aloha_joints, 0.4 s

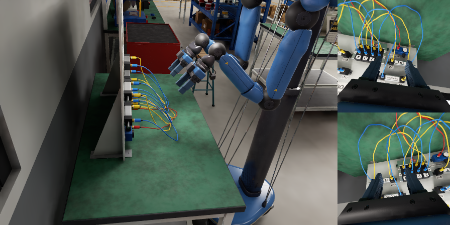R joints -14 -10 134 -9 -85 12, 474 -152 234, 65 0 -76, 0 100 1, 57. L joints -26 -3 134 -16 -93 19, 478 92 262, 64 -1 -76, 0 100 0, 60. Torso joints 804. Base. Camera 729 1107 783, -17 -83 -54, -99 15 7
[-0.447, -0.054, 2.336, -0.277, -1.628, 0.334, 0.64, -0.246, -0.167, 2.343, -0.154, -1.491, 0.208, 0.60, 0.804, 0.000, 0.000, 0.000]

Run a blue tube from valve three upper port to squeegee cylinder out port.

[-0.448, -0.178, 2.398, -0.277, -1.571, 0.353, 0.64, -0.102, -0.251, 2.459, -0.066, -1.513, 0.089, 0.64, 0.804, 0.000, 0.000, 0.000]
